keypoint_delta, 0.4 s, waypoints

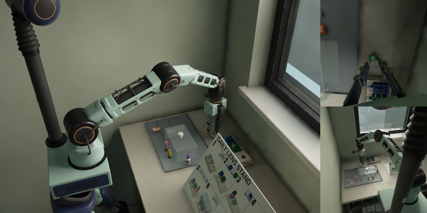R 228 1066 1289, 1 100 -1, 79 0 61, 35. Base. Camera 1110, -2 58 82, 100 4 0

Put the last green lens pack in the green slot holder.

R453517564569469408569469408 B500500500
